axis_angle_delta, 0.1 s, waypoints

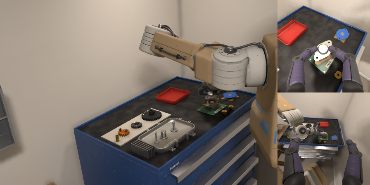R 314 57 324, 57 65 -50, 75 -66 0, 126, tips 0 -74 146, 0 74 147. L 478 250 73, 78 -5 -63, -7 -100 0, 29, tips 0 21 146, 0 -25 147. Base. Camera -777 462 634, 92 6 -39, 3 -99 -10

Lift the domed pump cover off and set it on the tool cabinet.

right rotation: 0.69 -0.72 0.01 0.1
left position: 4.0 1.5 0.3; rotation: -0.98 -0.22 0.01 0.4; gripper: 1.4; thumb: 0.0 -1.3 -0.5; index: 0.0 2.0 -0.7
base: 0.0 0.1 0.0
